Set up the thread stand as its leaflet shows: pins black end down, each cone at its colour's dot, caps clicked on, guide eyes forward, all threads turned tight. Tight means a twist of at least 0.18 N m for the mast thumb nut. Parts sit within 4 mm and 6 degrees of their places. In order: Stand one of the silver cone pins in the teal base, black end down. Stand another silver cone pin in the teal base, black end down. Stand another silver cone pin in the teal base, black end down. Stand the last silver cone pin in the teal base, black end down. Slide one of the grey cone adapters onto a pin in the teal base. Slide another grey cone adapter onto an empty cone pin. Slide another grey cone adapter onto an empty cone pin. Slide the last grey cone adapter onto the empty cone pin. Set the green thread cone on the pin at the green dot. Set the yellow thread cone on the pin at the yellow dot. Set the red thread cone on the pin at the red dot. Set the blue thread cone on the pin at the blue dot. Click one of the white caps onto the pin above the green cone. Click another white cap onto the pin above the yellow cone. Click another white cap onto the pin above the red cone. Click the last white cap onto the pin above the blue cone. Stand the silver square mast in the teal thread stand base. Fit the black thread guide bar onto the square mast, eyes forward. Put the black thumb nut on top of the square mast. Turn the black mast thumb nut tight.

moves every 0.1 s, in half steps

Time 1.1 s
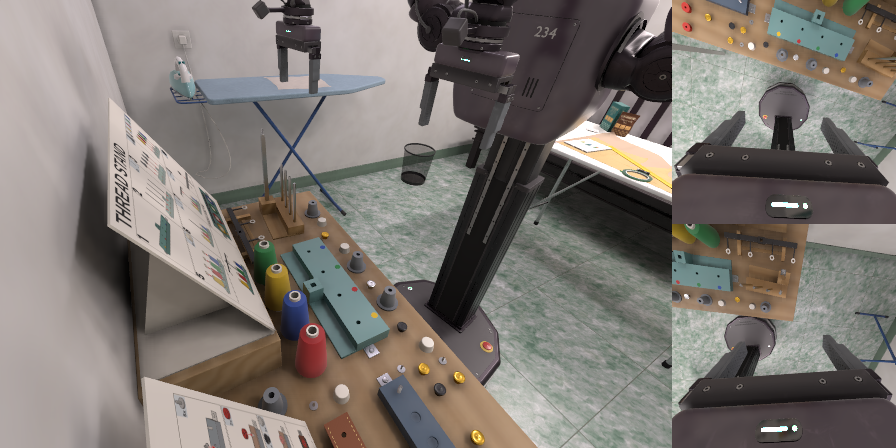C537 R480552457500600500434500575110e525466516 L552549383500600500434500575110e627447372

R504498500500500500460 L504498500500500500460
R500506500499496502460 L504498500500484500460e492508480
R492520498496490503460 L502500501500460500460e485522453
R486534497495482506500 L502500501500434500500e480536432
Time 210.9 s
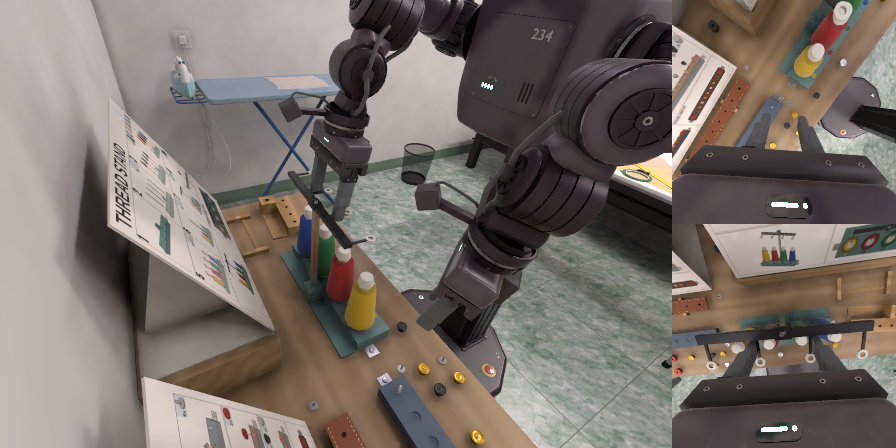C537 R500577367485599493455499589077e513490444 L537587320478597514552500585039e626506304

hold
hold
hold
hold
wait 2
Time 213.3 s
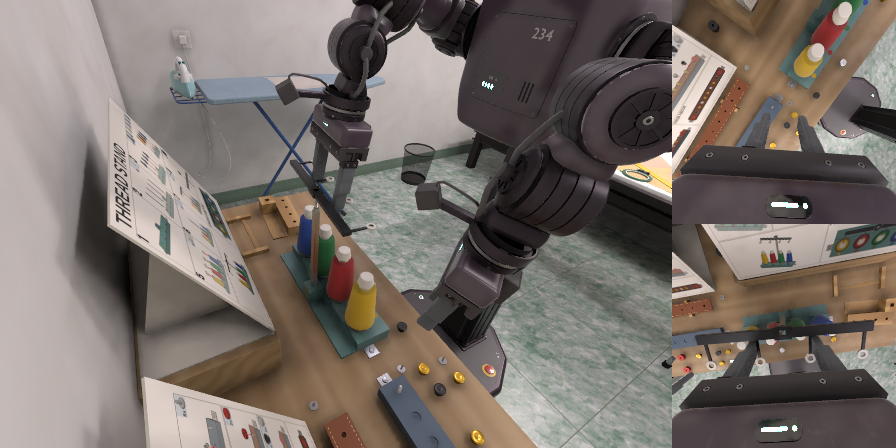C537 R500572367487599494458500591077e514487444 L537587320478597513552500585039e626505304

R501508502500504500500
R501510502500506500500
R501510502
R501510502
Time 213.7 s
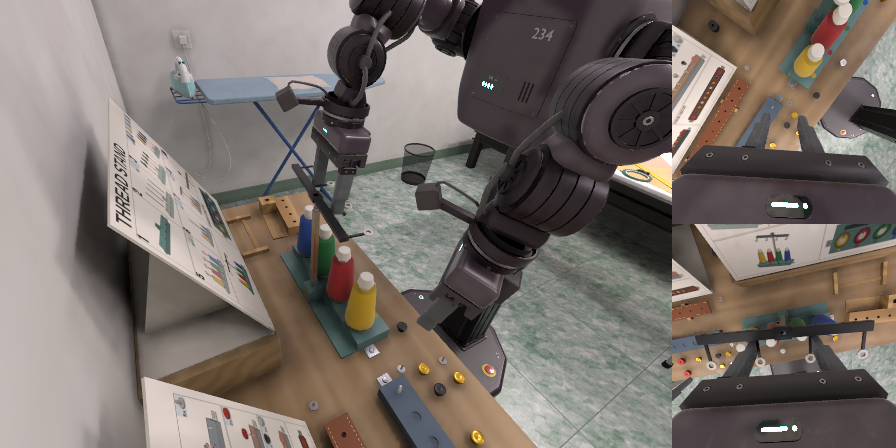C537 R500574366487599495461500592077e514489443 L537587320478597513552500585039e626505304

R501510504
R501510504
R501508504
R501508502
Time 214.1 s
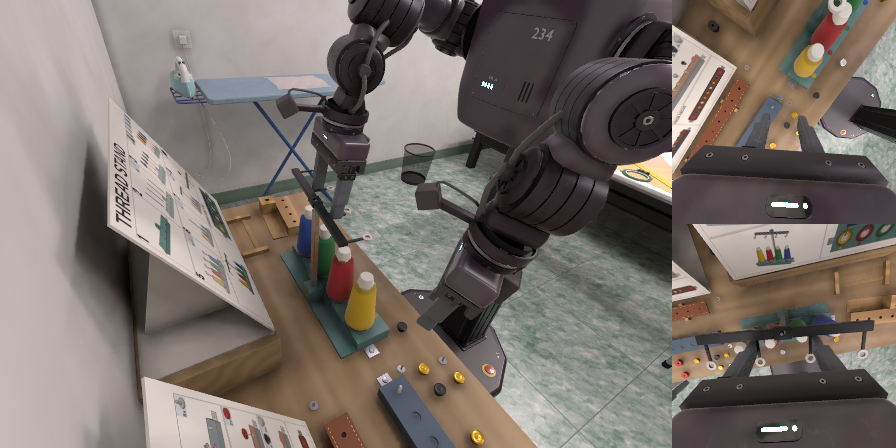C537 R500576367487599495461500592077e513490443 L537587320478597513552500585039e626505304

R501510502
R501510502
R501510504
R503512505
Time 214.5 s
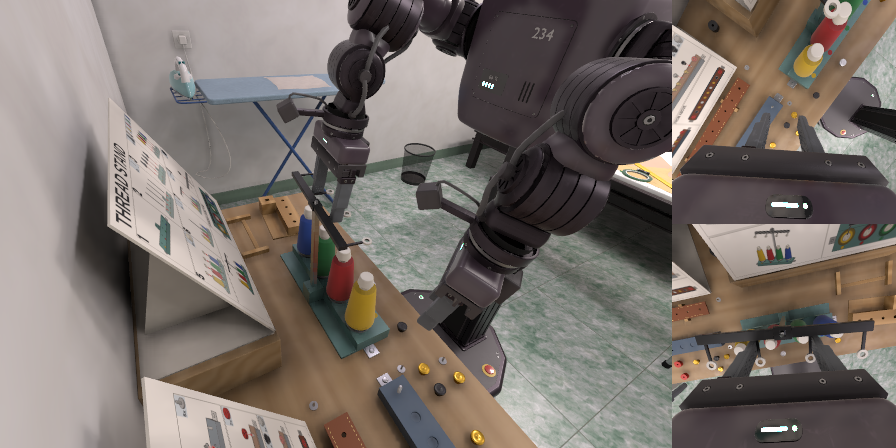C537 R500578366486599494461500592077e513491442 L538587320477597513552500586039e626505304

R501498504500500500500
hold
hold
hold
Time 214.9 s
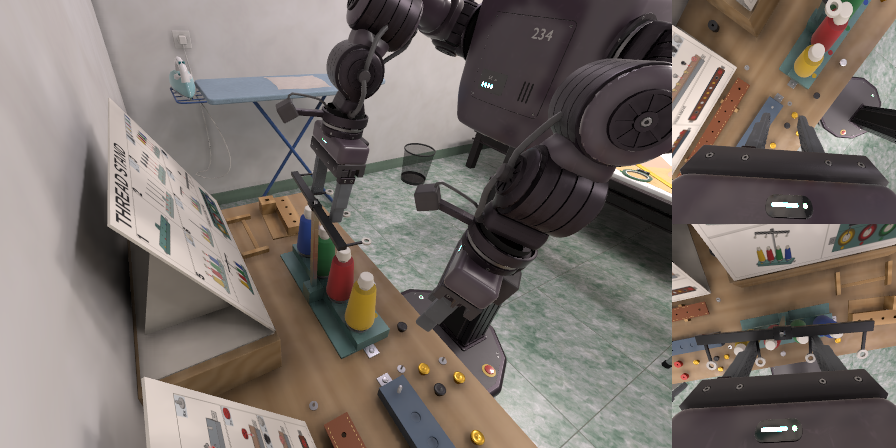C537 R500578366487599495461500592077e513491442 L537588320478597514552500585039e625505304

hold
hold
R501492504
R501488504500502500500
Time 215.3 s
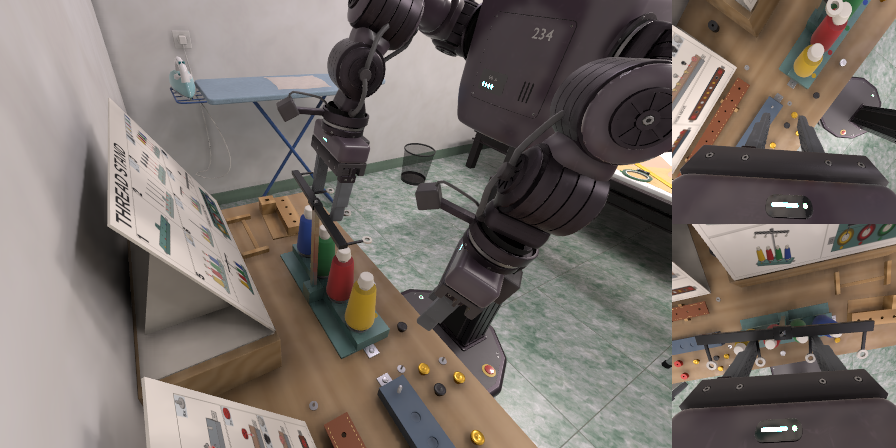C537 R500577367487599495461500592077e513491443 L537587320478597513552500585039e626505304

R501490504
hold
hold
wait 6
R501494504500496500500
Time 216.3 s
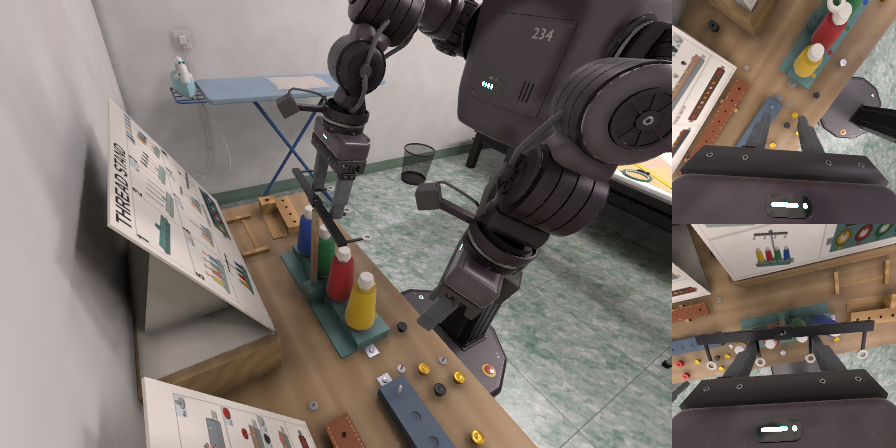C537 R500576367487599495462500592077e513490443 L537587320478597513552500585039e626505304

R501490504500492500500
R501486504500490498500
R501486506500490498500
R501486506500490500500
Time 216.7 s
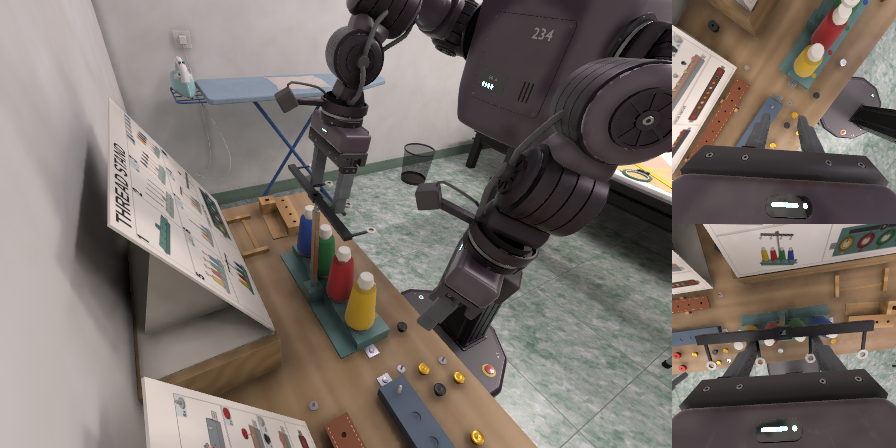C537 R500574367488599494455500589077e513489444 L537587320478597513552500585039e626505304

R501486506500490500500
R501486504500490500500
R501490504500492500500
R501494504
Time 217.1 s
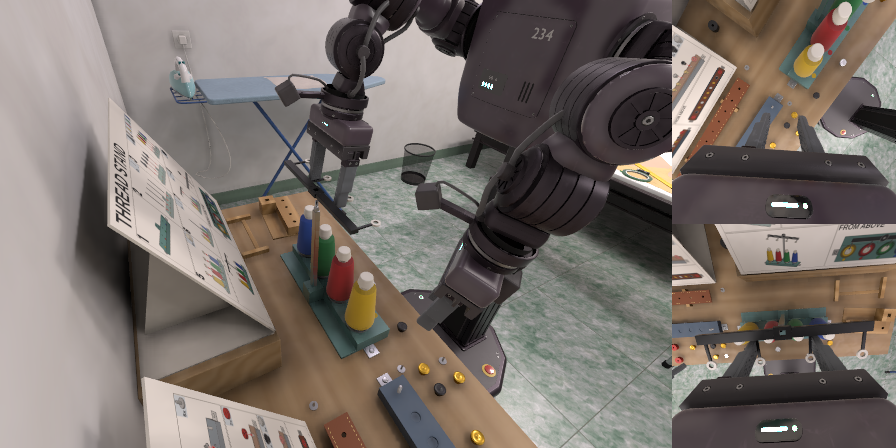C537 R500571367488599494449499586077e513488445 L537587320478597513552500585039e626505304

hold
hold
hold
hold
hold
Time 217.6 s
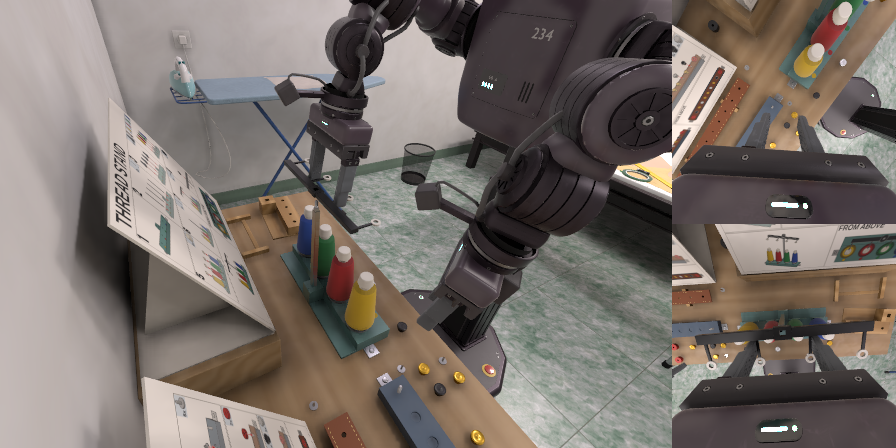C537 R500571367488599494449499586077e513487445 L537587320478597513552500585039e626505304

hold
hold
hold
R501502502
R503508503500502500500
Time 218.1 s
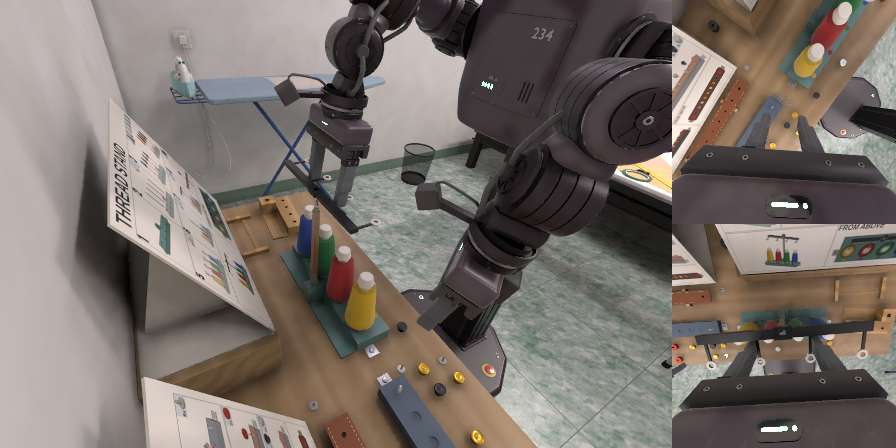C537 R500572367488599494449499586077e513488445 L537587320478597513552500585039e626505304

R504510501
R504510501500502500500
R503510503
R503510503
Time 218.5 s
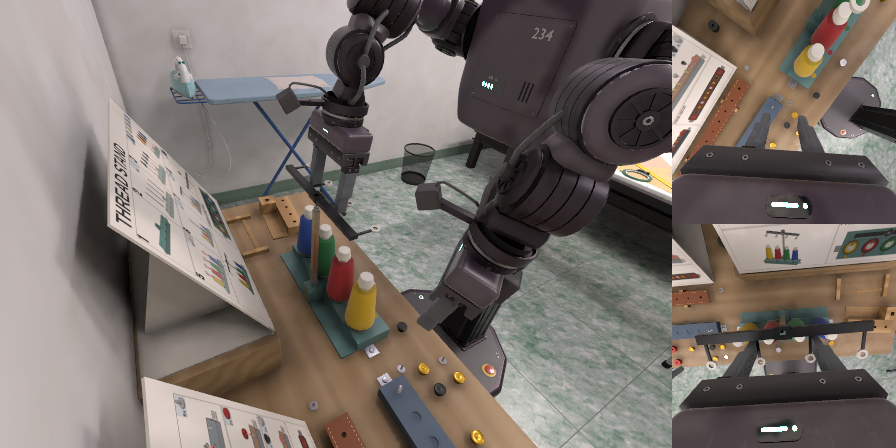C537 R501574367488599494451499587077e513489444 L537587320478597513552500585039e626505304

R501508502
R500508502
R501508502
R501510502
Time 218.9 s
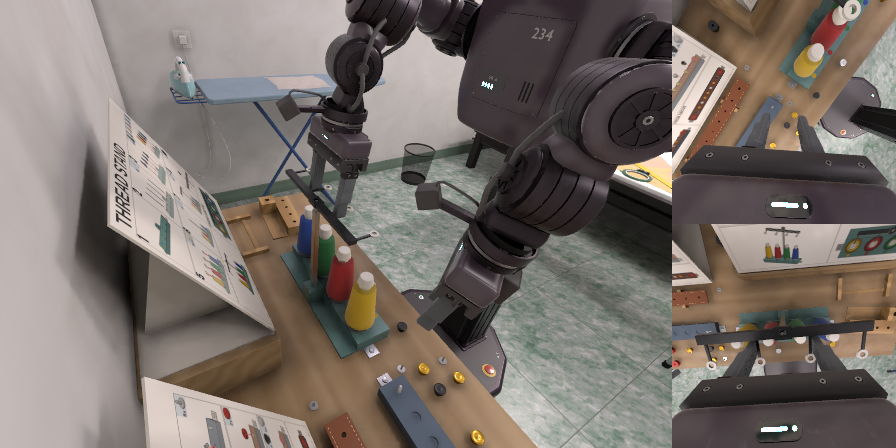C537 R500576367488599494451499587077e513490444 L537587320478597513552500585039e626505304

R501510504
R501508504
R501508504
R501508502
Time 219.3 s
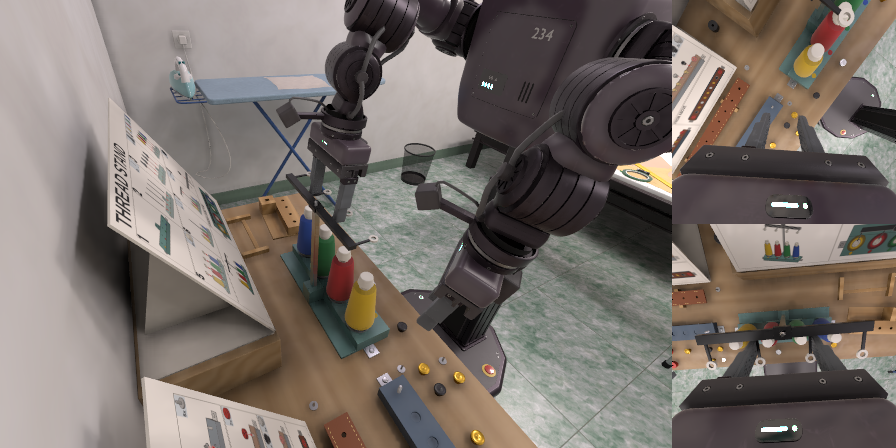C537 R500579367488599494451499587077e512492443 L537587320478597513552500585039e626505304

R501504502
hold
hold
R501500504500500500512
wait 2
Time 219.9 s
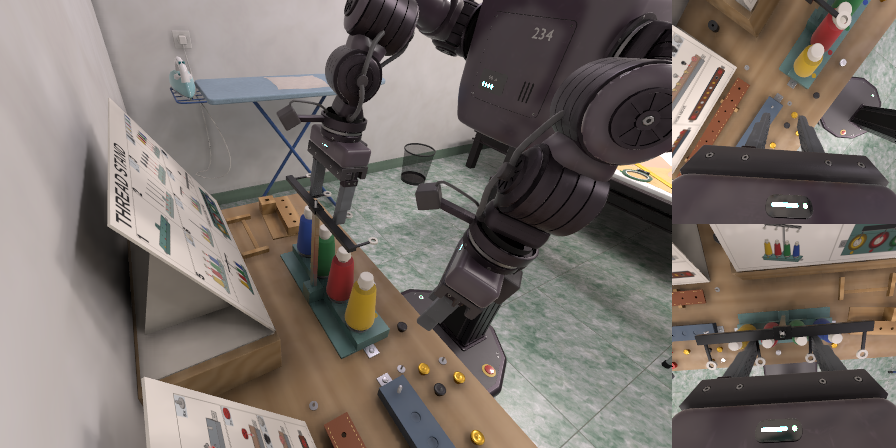C537 R500579367488599494451499587077e512492443 L537587320478597513552500585039e626505304

hold
hold
hold
R501490502
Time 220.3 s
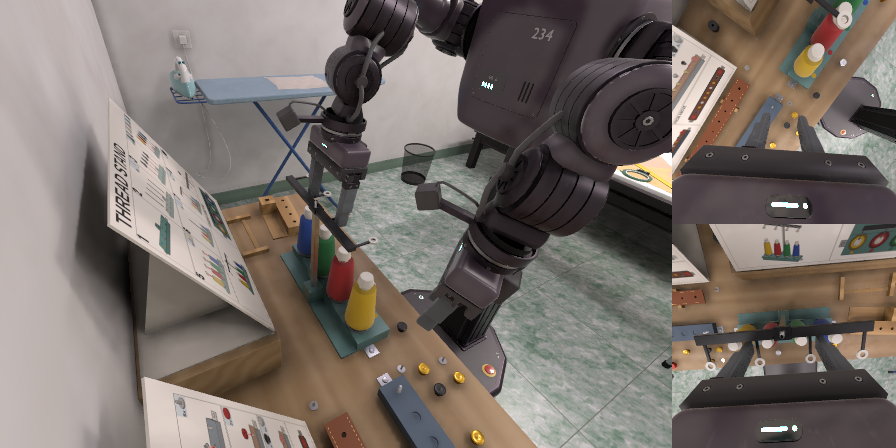C537 R500580367488599494451499587089e512492443 L537587320478597513552500585039e626505304

R501474502e509482498
R501456504498498500500e510474502
R501444506498496500500
R497444514500490502500
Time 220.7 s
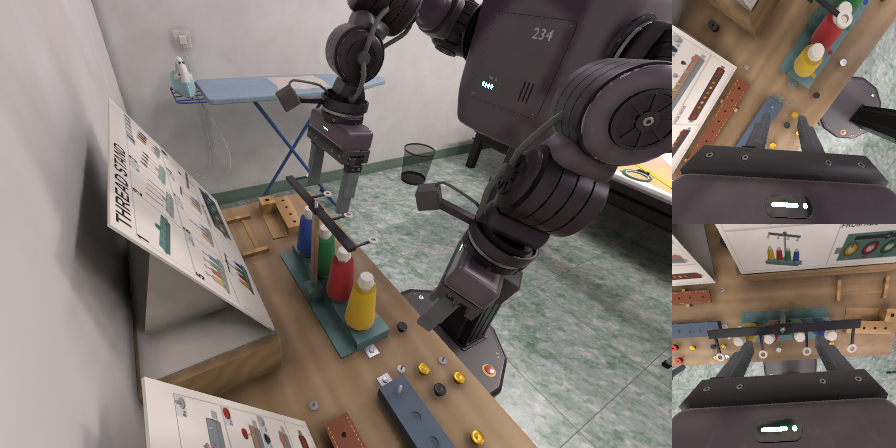C537 R500571367488599493449500586089e514487445 L537587320478597514552500585039e626505304

R492448527500484502500
R485462548498478501500e499462547
R478476567498474501500e492464568
R476488576497470503500e486480577
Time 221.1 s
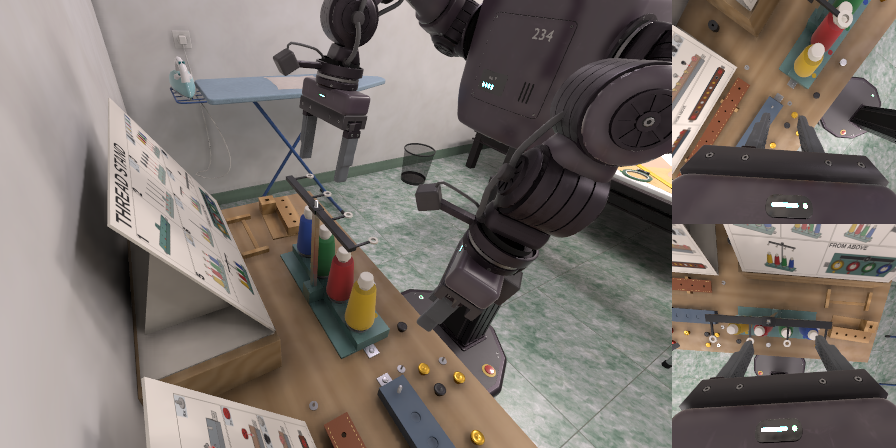C537 R497563376488599490436500577089e513479456 L537587320478596514552500585039e626505304

R474498576497466503500
R475508572498464501500
R476512568498466501500
R478518569497466503500
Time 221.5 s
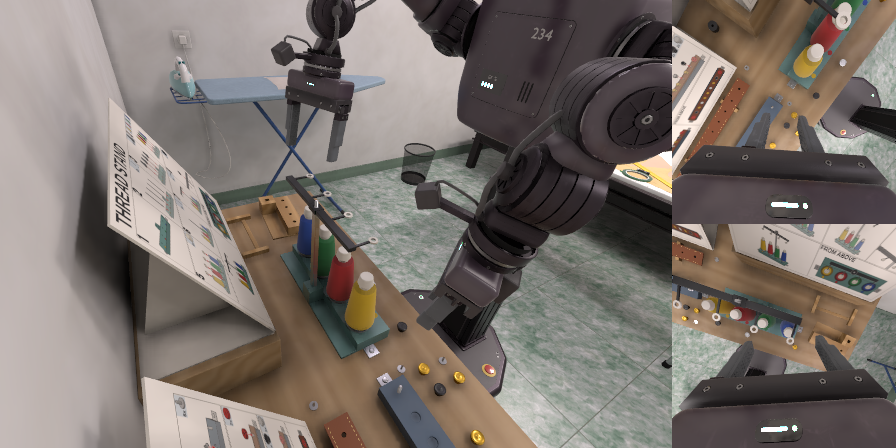C537 R491564392489598485418500558089e509479474 L537587320478597513552500585039e626505304

R480520567495466503500
R480524567496466501500
R478528565496466501500
R478536565496466501500
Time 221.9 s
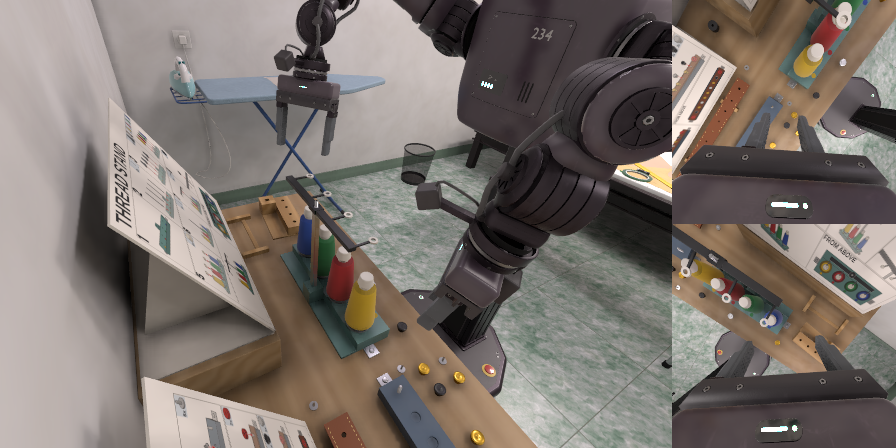C537 R486570406493598479406500535089e509484491 L537587320478597514552500585039e626505304

R478544565496464501500
R481550561496466501500
R485554556498470501500e496548544
R487550544498476501500e494550534
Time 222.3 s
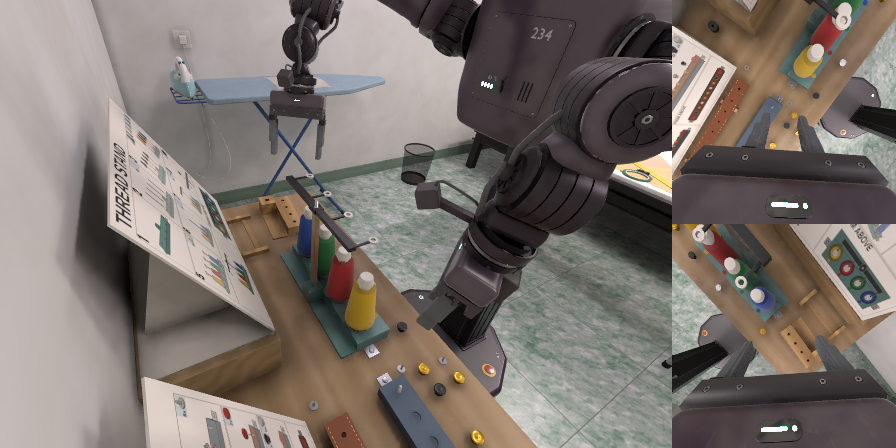C537 R482581419498597475400500510089e509492504 L537587320478597513552500585039e626505304

R491544531498484501500
R496528516500492502500
R501510506500496500500
R501500502
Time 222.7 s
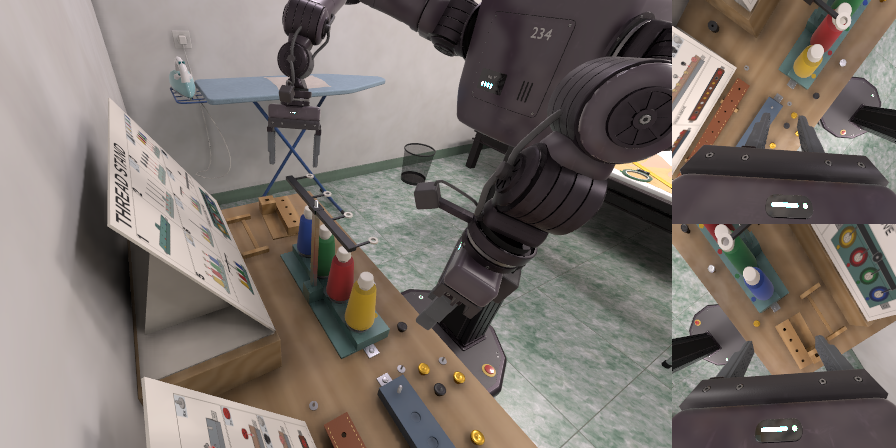C537 R480587423500597474400500501089e509497507 L537587320478597513552500586039e626505304

hold
hold
R502498500
hold
R503498497
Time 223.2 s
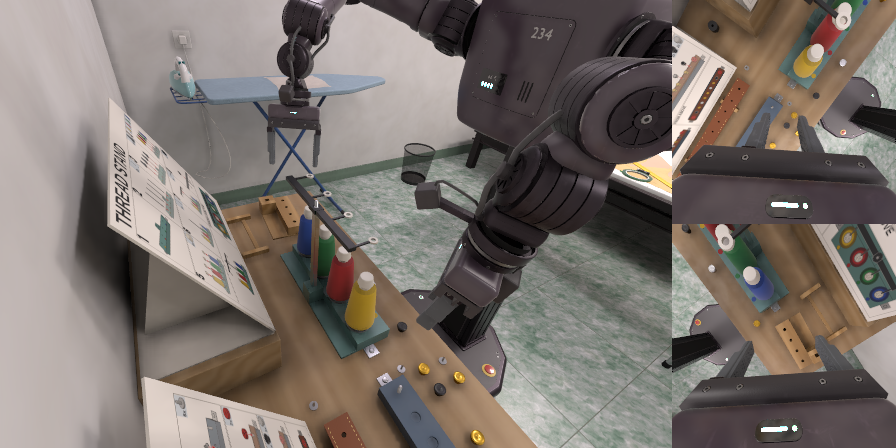C537 R480587423500597474400500501089e509497507 L537587320478597513552500585039e626505304

hold
hold
hold
B502501500
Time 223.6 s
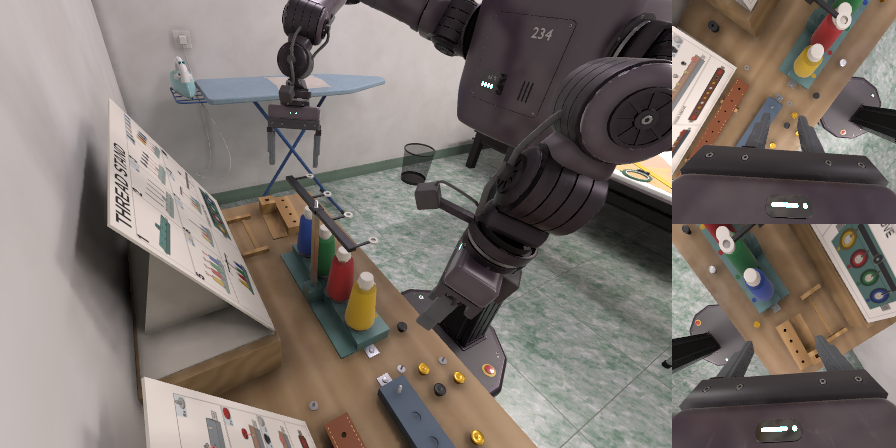C537 R480587422500597474400500501089e508497507 L537587320478597513552500585039e626505304

B509504500
B519508501
R499500496 B529513501
B537516502
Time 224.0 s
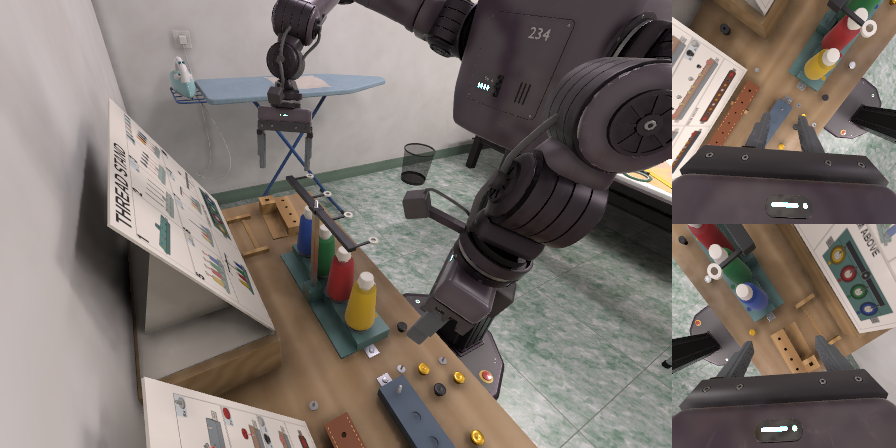C537 R474587415500596474400500501089e503497500 L531587313477597513552500586039e620505298

B541518502
B542518502
B539517501
B533515501
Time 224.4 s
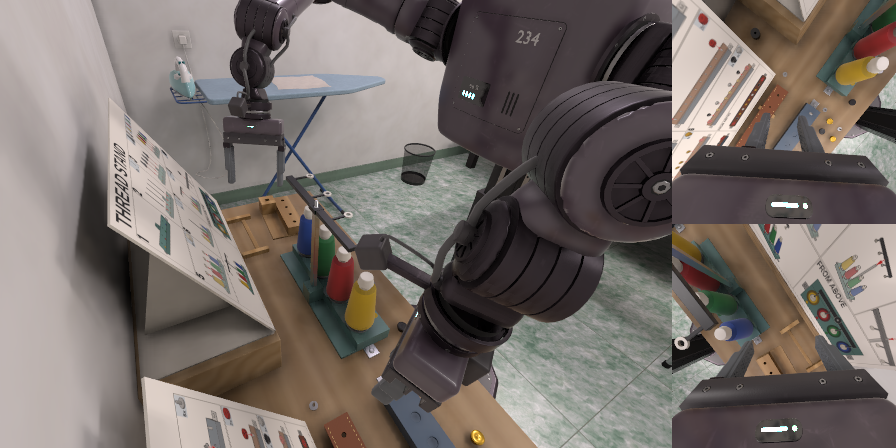C537 R462588397500597474400500501089e491497484 L519588296478597513551500586039e609505282

B524511501
B514506501
hold
hold
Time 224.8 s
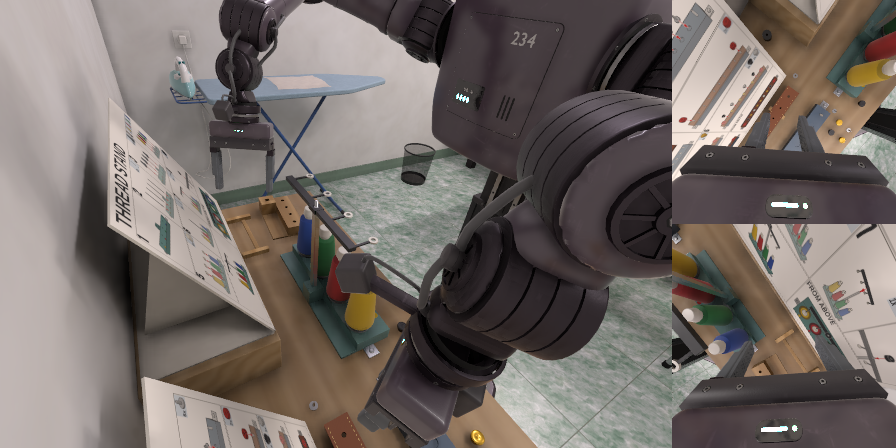C537 R459587392500597474400500500089e486497478 L517587291478597513551500586039e606505276

hold
hold
hold
hold
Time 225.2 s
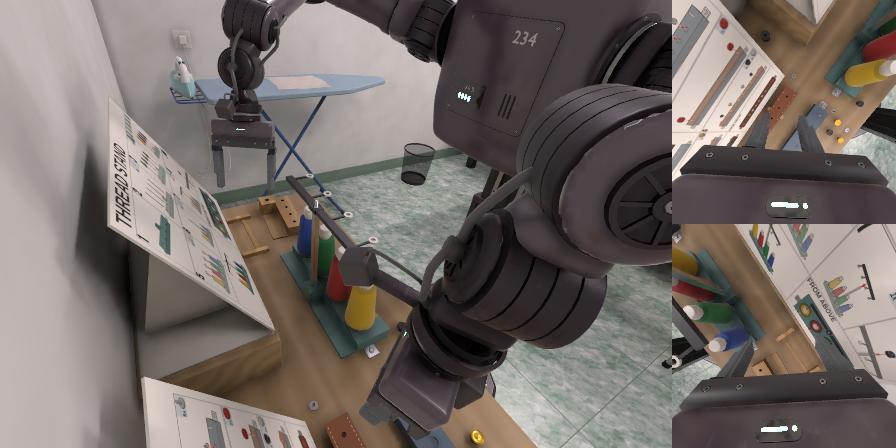C537 R459587393500597474400500500089e486497478 L517587292478597513551500586039e605505276

hold
hold
hold
hold
